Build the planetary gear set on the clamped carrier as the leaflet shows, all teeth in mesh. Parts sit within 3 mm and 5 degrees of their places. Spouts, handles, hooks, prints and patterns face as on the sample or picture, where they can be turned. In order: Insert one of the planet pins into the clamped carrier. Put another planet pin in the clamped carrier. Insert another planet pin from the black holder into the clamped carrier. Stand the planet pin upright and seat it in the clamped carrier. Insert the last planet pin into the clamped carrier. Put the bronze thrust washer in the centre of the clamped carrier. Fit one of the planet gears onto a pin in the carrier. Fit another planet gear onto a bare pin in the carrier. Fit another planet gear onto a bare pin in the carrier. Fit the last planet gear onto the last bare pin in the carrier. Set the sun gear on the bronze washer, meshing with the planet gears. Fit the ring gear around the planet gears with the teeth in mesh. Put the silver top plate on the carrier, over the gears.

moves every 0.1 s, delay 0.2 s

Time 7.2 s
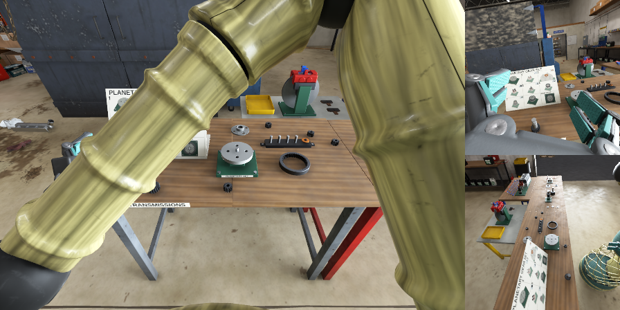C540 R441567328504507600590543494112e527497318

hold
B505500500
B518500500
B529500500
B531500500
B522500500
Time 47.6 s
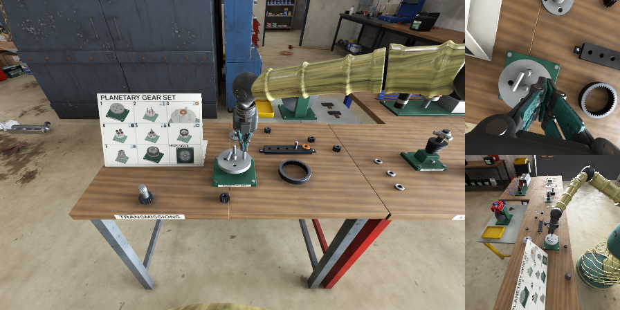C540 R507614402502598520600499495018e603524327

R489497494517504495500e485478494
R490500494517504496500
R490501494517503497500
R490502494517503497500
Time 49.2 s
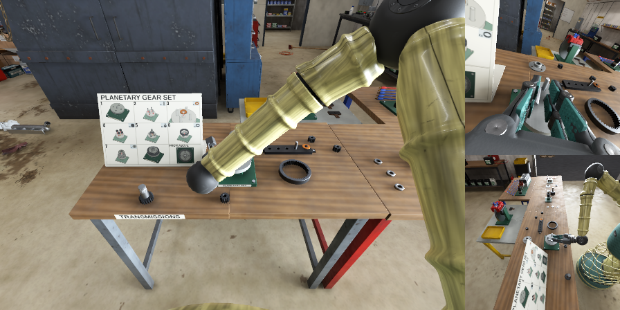C540 R491620392525533591597500474019e560514332

R500507500
R500503500
hold
hold
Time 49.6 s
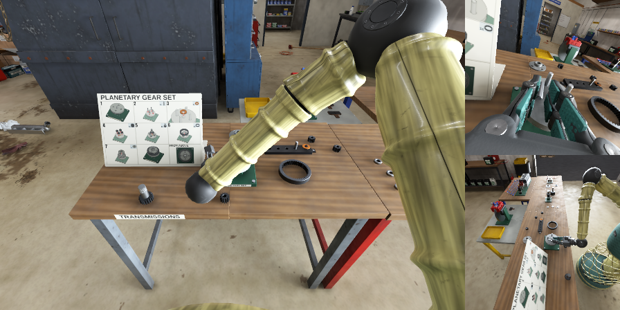C540 R491624392525531592596500474019e557517334

hold
R501501504
R502502508e500500500
R503502509
R502501507
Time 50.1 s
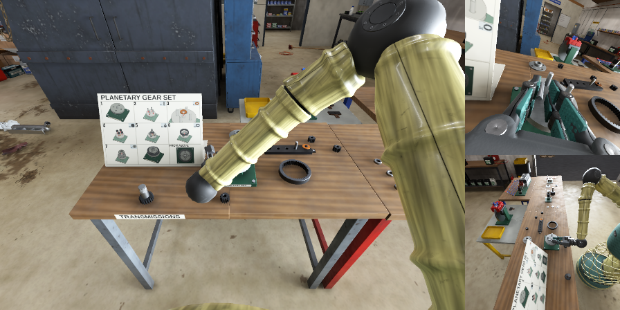C540 R491624394525531592596500473019e557517334

R501501504
hold
hold
R499499499500500500481
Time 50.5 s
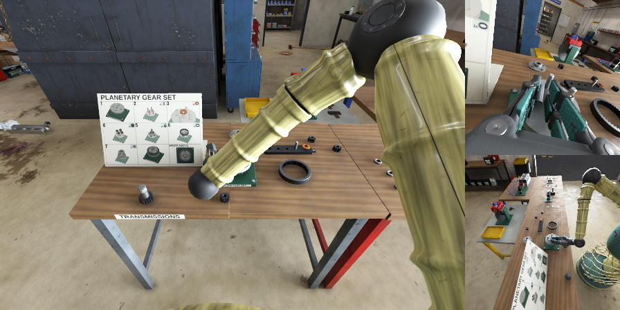C540 R492625396525531592596500473019e558517335

hold
R500500500
hold
hold
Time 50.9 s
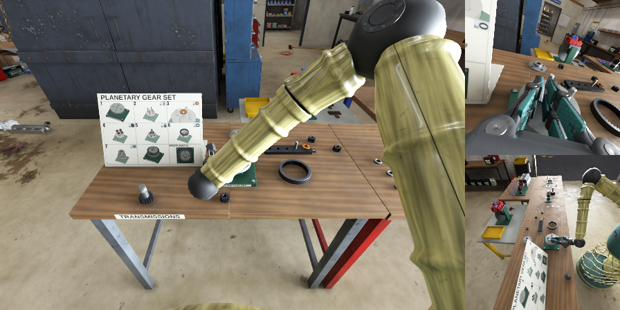C540 R492625396525531592596500473011e558517335

hold
R500494500
R500488500
R500480500499500500500
R500476500496500499500
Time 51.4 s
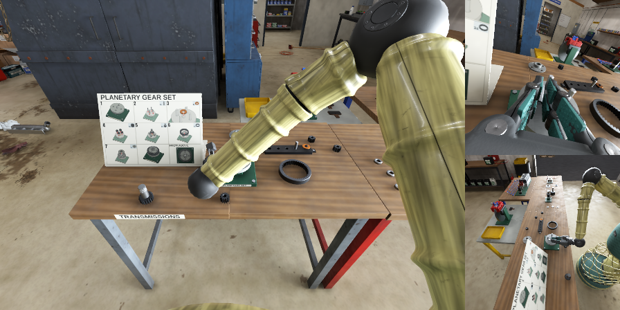C540 R492622396525531592596500473011e559516334

R499480500490499497500e510479486
R499487501485499495500
R499492501483499495500
R499494502482498495500
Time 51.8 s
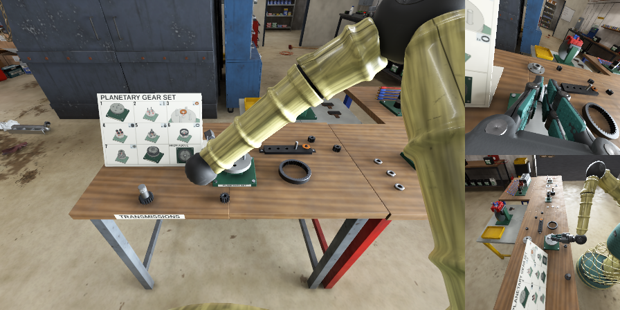C540 R492614396526542587596492475011e563507328

R499495502482498495500
R499494502482498496500
R498495502482497496500
R498496503482496496500
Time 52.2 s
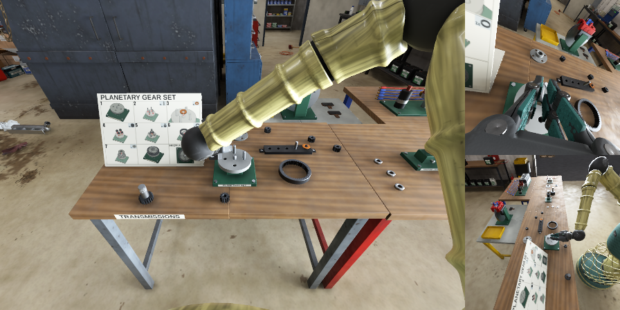C540 R491612397528562573596479481011e568504326

R499497504482496497500
R498497504482496498500
R498497504482495498500
R498497504482495498500
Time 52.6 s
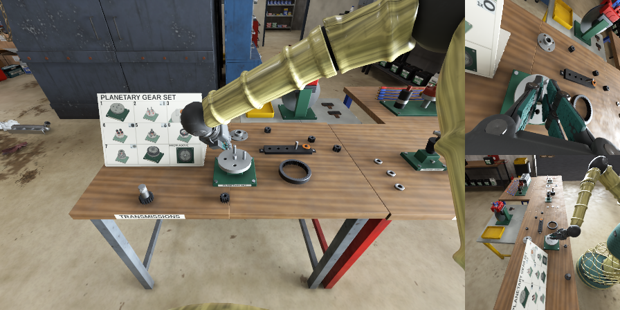C540 R490610399528579555595471494011e571506326

R497497504482495499500
R497498505483494499500
R498499505483494500500
R498499505483494500500
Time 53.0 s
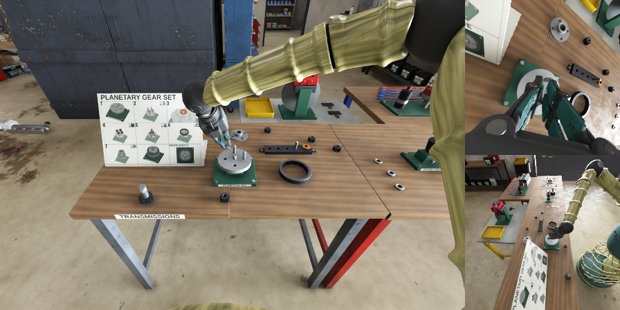C540 R489609400526590534595469511011e574512330

R497500505483494501500
R497500504483494501500
R497501504482494502500
R498502505483493503500
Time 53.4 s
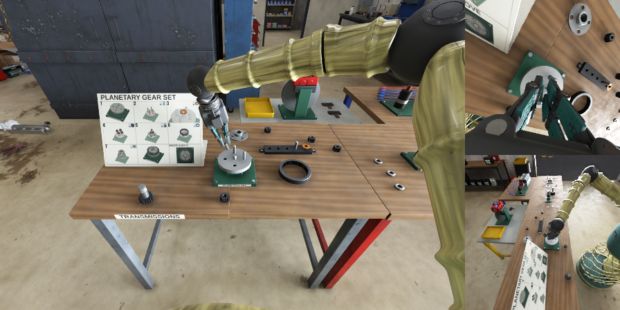C540 R488609402522597511593475527011e574521334

R498503504483493503500
R497504503483494503500
R497508503484494504500
R498510502485494504500
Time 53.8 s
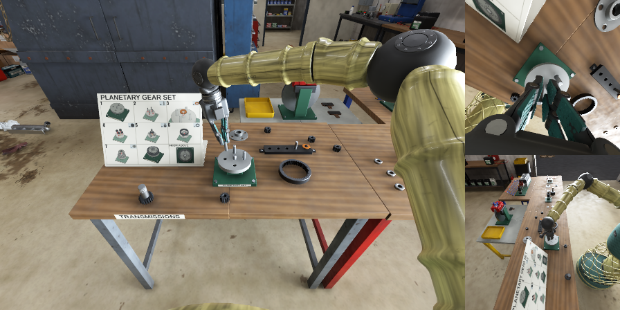C540 R487610404518598487591489541011e571532340

R500512501490496503500
R499511501496498501500
R499508500499500500500
R499504499
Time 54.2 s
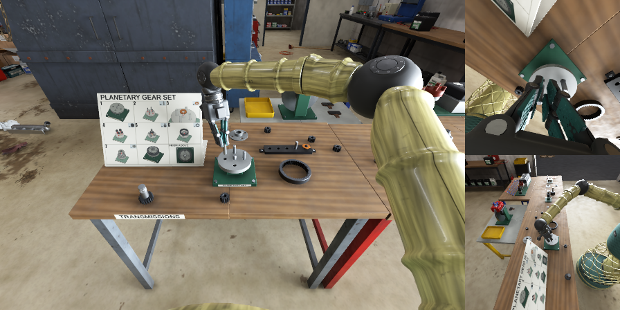C540 R487615405515595473588500548011e569540343

R500502499
R501501500
hold
hold
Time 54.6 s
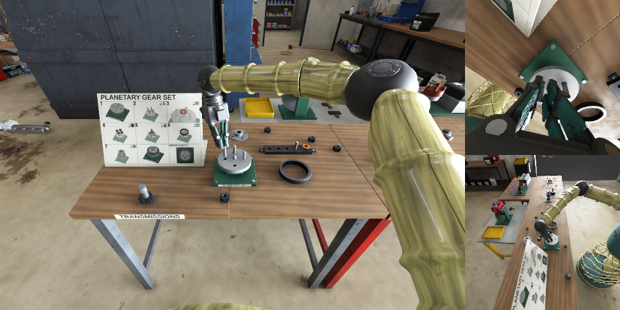C540 R487616405515595473588500547011e569541344

R500503499499500502500
R500506499498500503500
R501506500499501502500
R500505500500502501500
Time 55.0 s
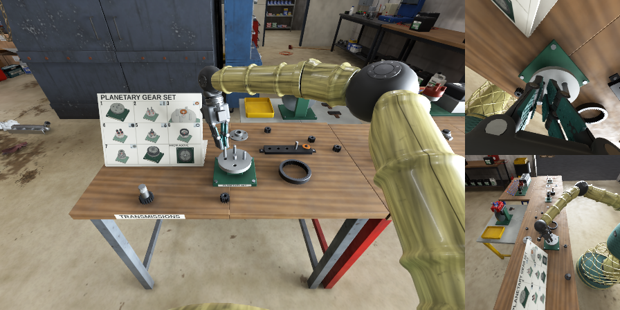C540 R487617405513595472588502547011e570542344

R500504500500505500500
R501504500500508500500
R502505500500509500500
R502505500500509500500
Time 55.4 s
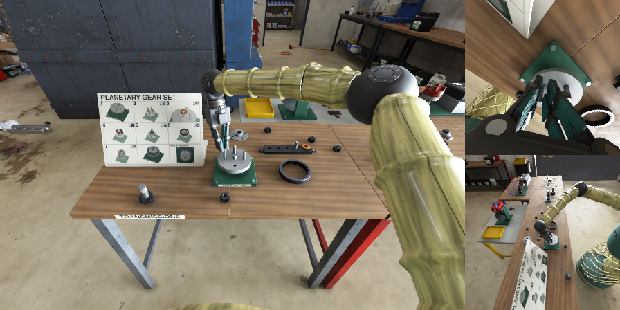C540 R487620405510595470591503540011e571544344

R501505500500508500500
R501506500500507500500
R500506499
R500506499
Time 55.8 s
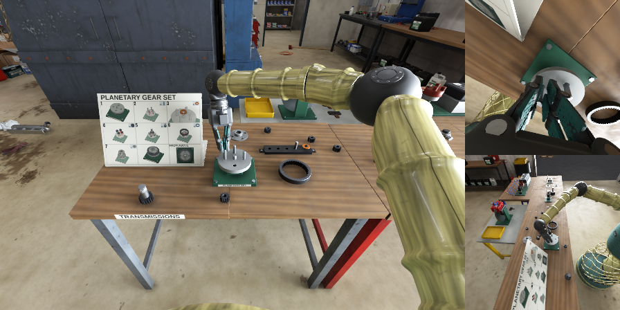C540 R488621405507595469595503530011e572544344

hold
hold
R500502500
R499500500501500500513
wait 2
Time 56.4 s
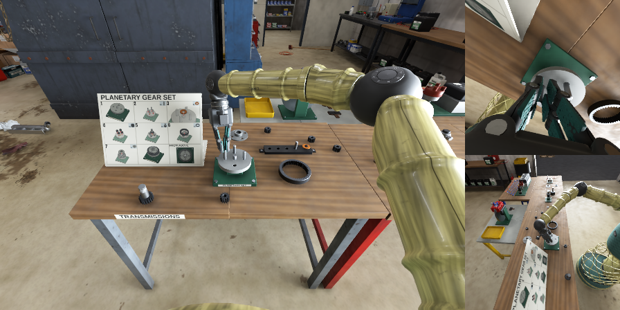C540 R488621405506595469596503528011e573544344

hold
hold
hold
R500498500
R500494500501500501500
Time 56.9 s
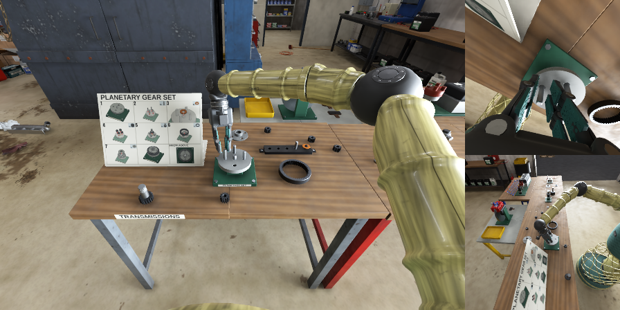C540 R488621405506595469596503528024e573544344

R500490499503501501500
R501486499507502501500
R501485498512502502500
R501488497514502503500
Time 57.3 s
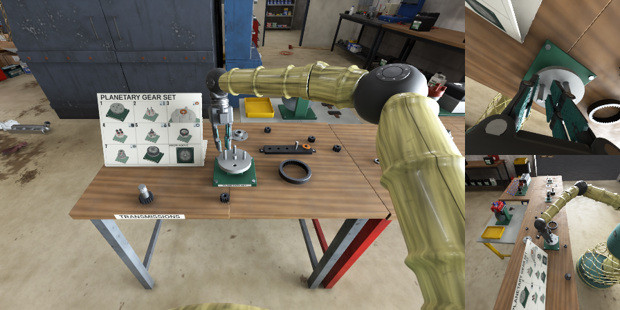C540 R488618405505596473596503527024e576540342

R501493497514502503500
R501497497514502503500
R500499497514503503476
R501502497514503502500
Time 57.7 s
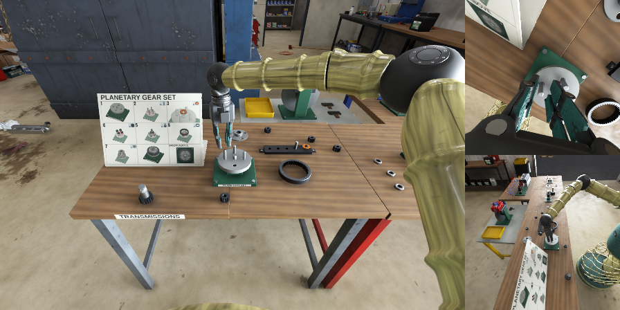C540 R488614404501600493597501525024e584532337

R500505497513502502500
R500504498508501502500
hold
hold
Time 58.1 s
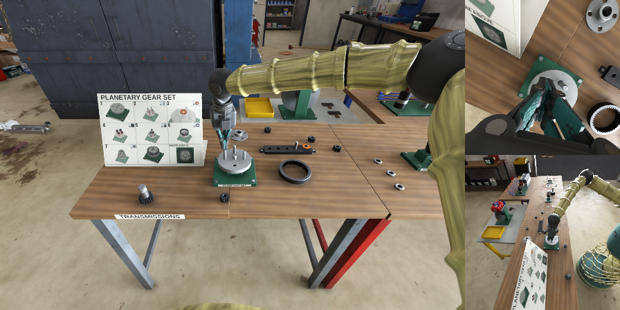C540 R489615403497599513598500522000e589527334

hold
hold
hold
R500504499
R500508499
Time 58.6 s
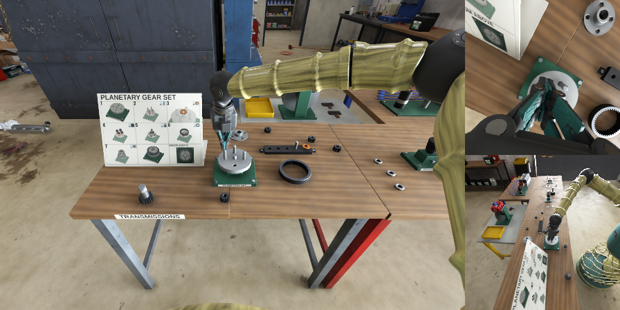C540 R489615403497599514598500521000e590527333

R499512500
R499515500
R500520501
R500520502
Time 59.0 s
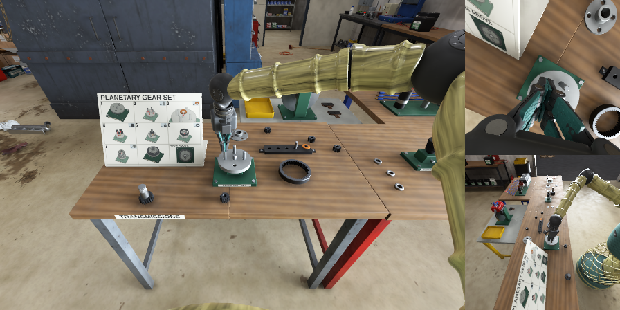C540 R489617403497599514598500521000e589528335

R500519501
R499518501
R499512501
R499505501
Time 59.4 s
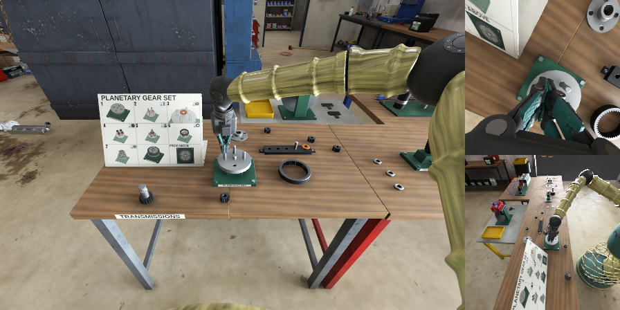C540 R489619403497599513598500521000e589529335

R500501501
R500499500
R499498500
hold
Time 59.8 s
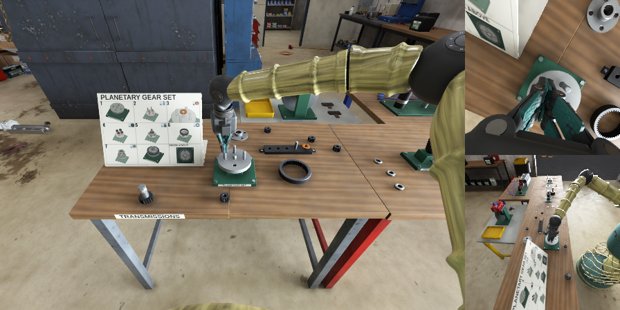C540 R489618403497599513598500521000e590528334

hold
hold
R501494501
R505489502500500500526
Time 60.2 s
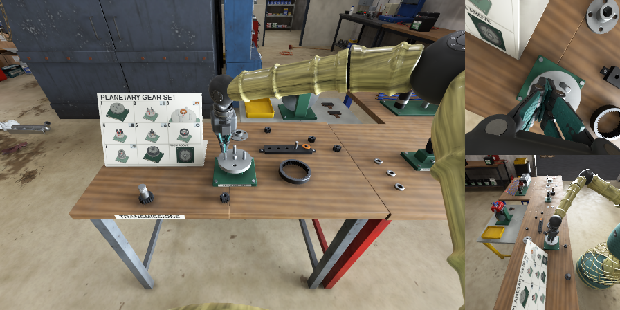C540 R489618403497599514598500521000e589528334

R517487507500501500500
R530490512501502500500
R540495517502503500500
R545500519503504500500
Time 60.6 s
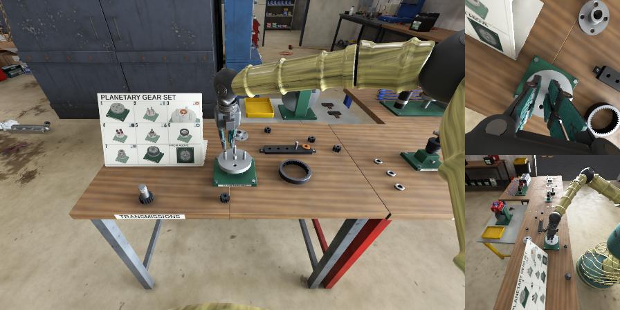C540 R496613406497599514598500520026e595526332

R546503519504505499500
R546506519505506499500e527506490
R546507520505506500500e527507490
R547508520505506500500e525506490
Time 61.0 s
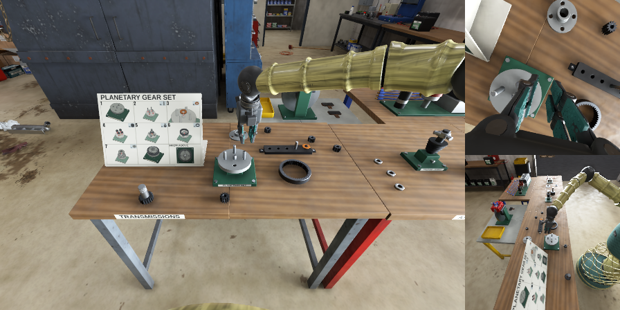C540 R516614414499598520599499513026e606528327

R546508519505506500500
R545507519505506500500
R546508520505506500500
R546509520505506500500
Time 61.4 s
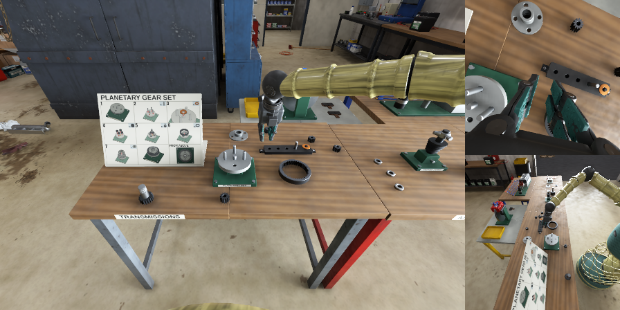C540 R537618423500596527600499504026e617531323

R546510519505505500500
R545511519505505501500
R543514519504504501500
R540519517503503500500
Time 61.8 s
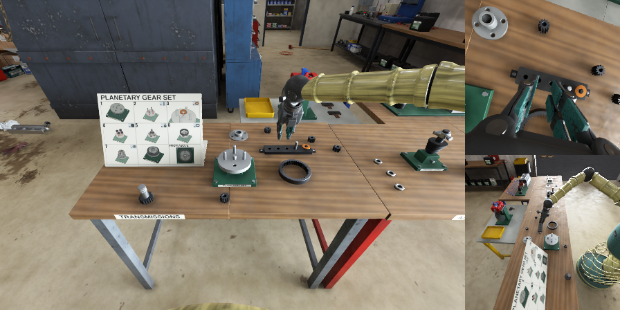C540 R557622432502594534600500495026e625535319

R529524512
R516526506501501500500
R506522503
R501515501
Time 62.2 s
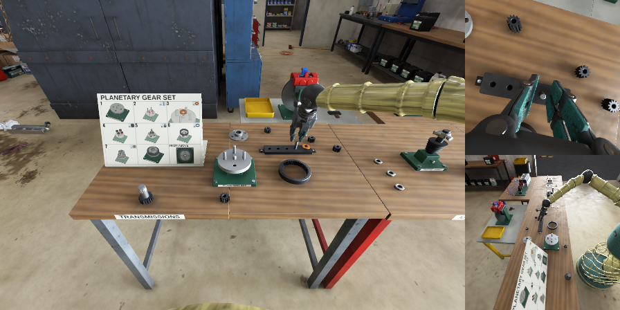C540 R570631437502593536600500493026e629541318

R499510499
R499506499
hold
hold
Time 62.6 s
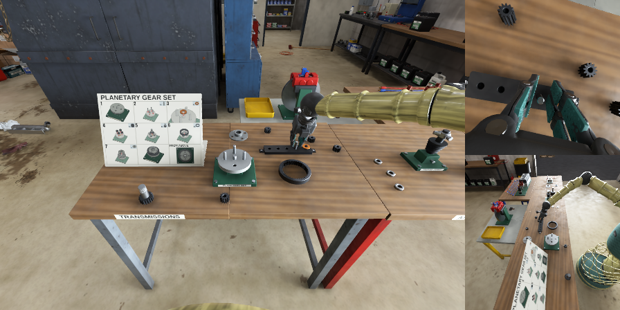C540 R571637438502593536600501492026e629545319

R499499500500500499474
hold
R499500500500500500500
hold
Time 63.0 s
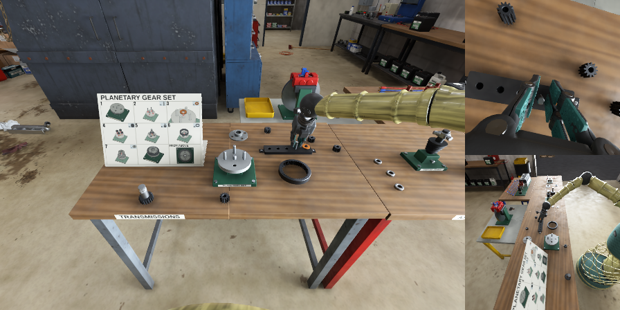C540 R570637438503593536600500492011e629544320

hold
hold
R500494500
R499485499
R495472496
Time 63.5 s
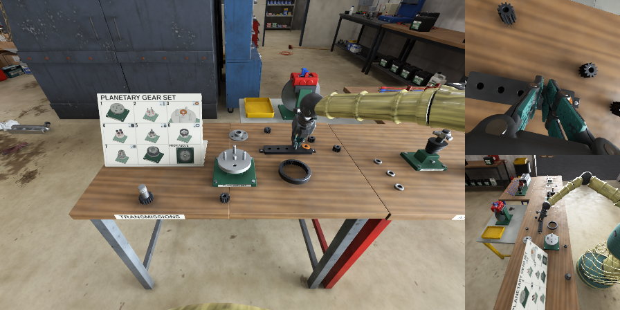C540 R570637438503593536600500492011e629544320

R488464491500498500500
R476464484499495500500
R466470477499493500500
R460477473499491500500
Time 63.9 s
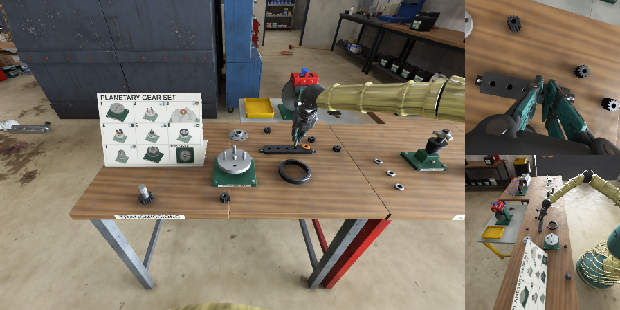C540 R567625435502593537600500494011e629537316

R458482470499490500500
R456486470499489500500
R455488470499488500500e495493500
R455490470499488500500
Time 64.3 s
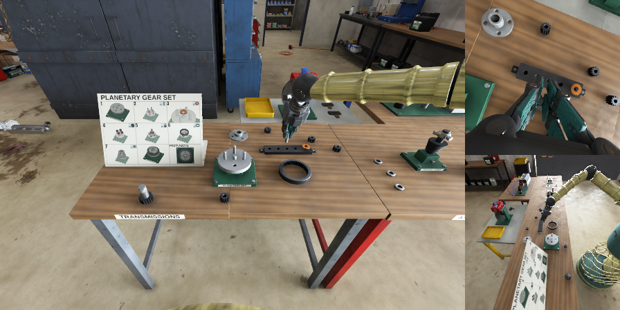C540 R549615423497593536600500508011e628529314

R456490471500489501500
R455490472500489501500
R453489472500489501500
R452489474500489500500
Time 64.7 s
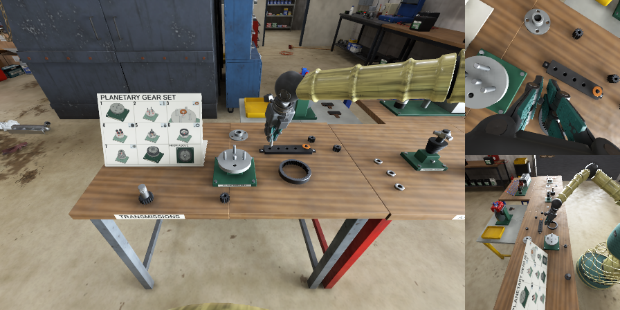C540 R530610410491593535597500525011e624526315

R453491475500489500500
R454498476500490501500
R458507480500493501500
R470517486500495500500
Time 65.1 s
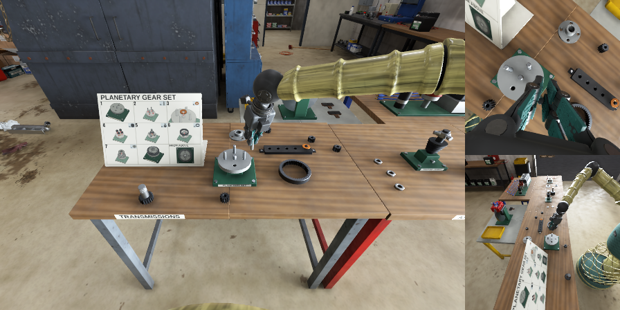C540 R509606398486593533591500541011e616522318

R483523492
R493521496
R498514499
R500507500
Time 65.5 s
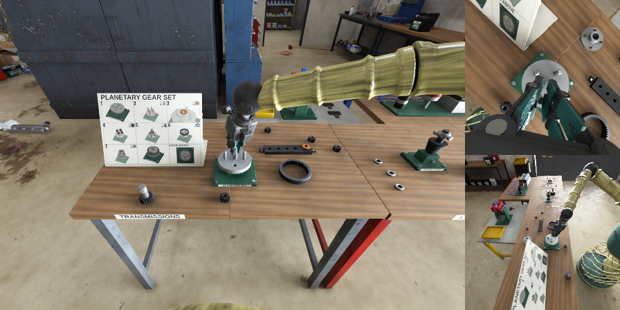C540 R498614393484593532589500546011e610524323

R500503500
hold
hold
R500500500
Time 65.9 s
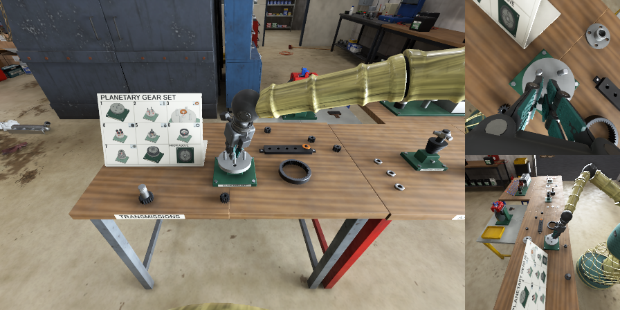C540 R498617393483593532589500546011e610524324

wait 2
R500502500500500501500
R501504500500500502500
R501505500500501501500
R501504500500502500500
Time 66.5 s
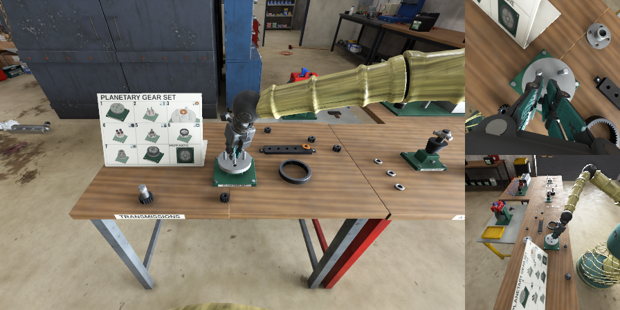C540 R498618393482593532589501546011e611526324

R500504500500505500500
R500505500500508500500
R500505500500509500500
R500505500500509500500
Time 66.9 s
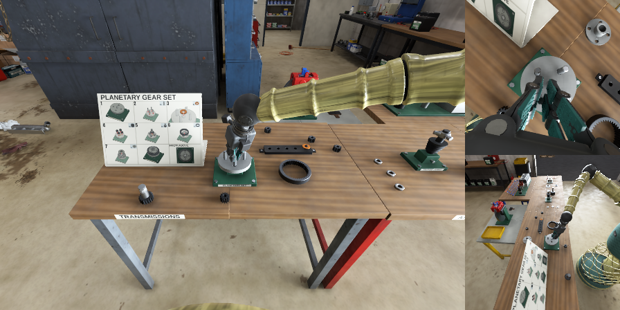C540 R498620393484593534592501540011e609525324

R500506501499508500500
R500507501499507500500
R500506501500504500500
hold
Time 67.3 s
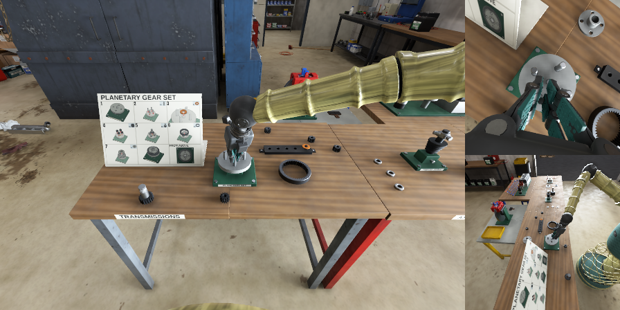C540 R498621393488593535596501528011e607523325

hold
R500503500
R500501500500500500510e502503501
hold
R500500500
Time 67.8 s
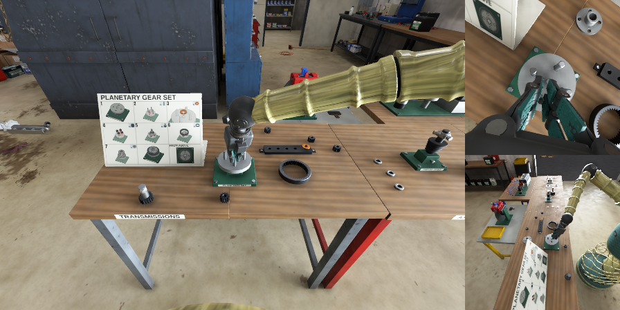C540 R499621393489593535596501527011e607524325

hold
hold
hold
R500498500
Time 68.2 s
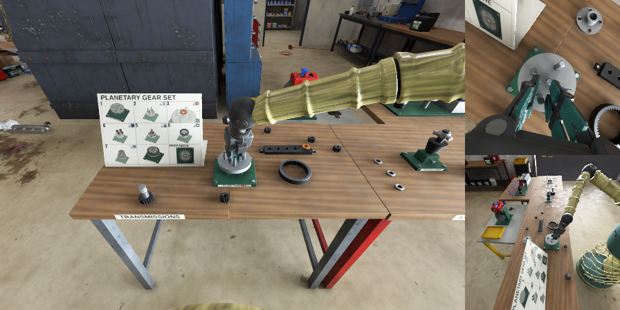C540 R499621393489593535596501527021e607524325

R500492500499501500500
R500486500
R500483501496503499500
R499483501494504498500
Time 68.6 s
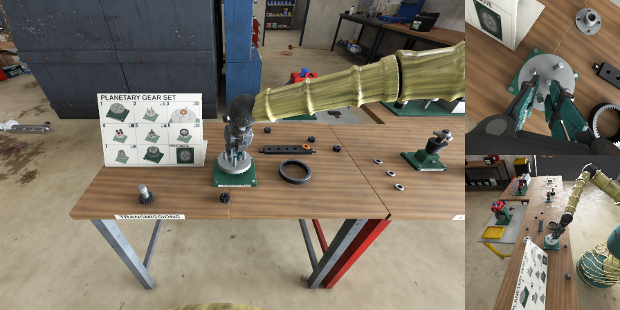C540 R499618393489593534596502526021e607523324

R499489501491506498500
R499496501490507497479
R500504501489507497500
R499509501490507497500
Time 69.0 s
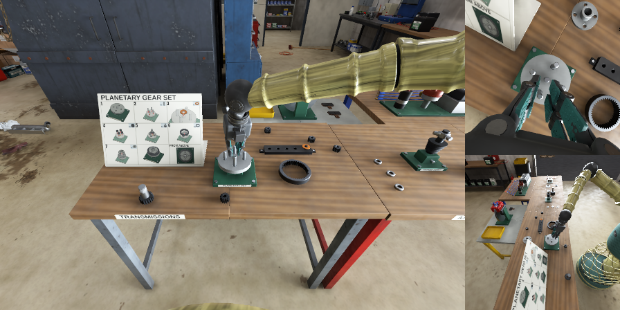C540 R499613393495597523598501518019e603521325

R500507500494505498500
hold
hold
hold
